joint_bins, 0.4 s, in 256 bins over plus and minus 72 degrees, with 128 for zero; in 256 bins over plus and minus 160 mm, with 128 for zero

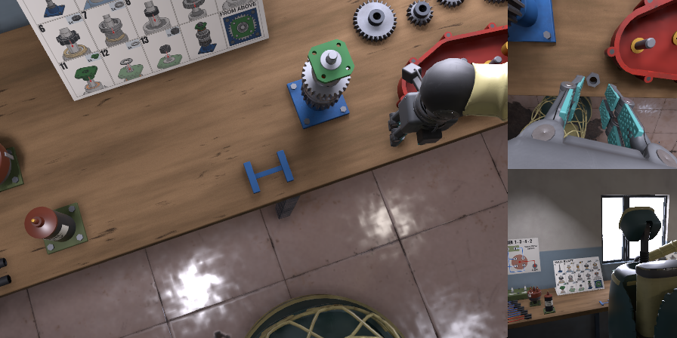R joints 145 53 31 131 -73 -64 -106, 544 -274 824, 0 0 -100, -26 -96 0, 39. Torso joints 457. Base. Camera 377 84 1822, 19 -6 -98, -32 -95 0

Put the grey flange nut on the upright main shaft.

121 126 126 126 122 134 131 89 128 128 128 128
